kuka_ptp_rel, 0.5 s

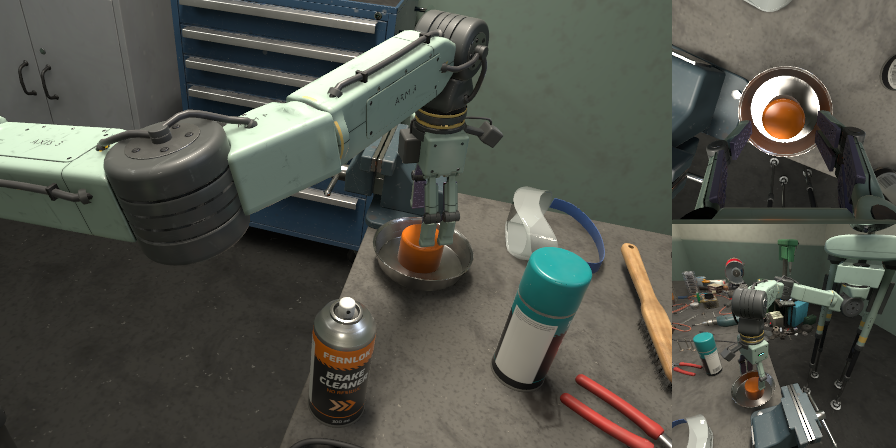R joints 62 102 -84 83 98 -95 -138, 779 -203 94, 6 -2 -100, -35 -94 0, 80. Torso joints 592. Camera 340 -662 522, 43 69 -59, 87 -49 7

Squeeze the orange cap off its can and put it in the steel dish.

PTP_REL {A1 14.69, A2 4.81, A3 10.33, A4 24.33, A5 -4.32, A6 7.19, A7 11.73}
GRIP(97.2)
SET_torso({t1 -0.9})
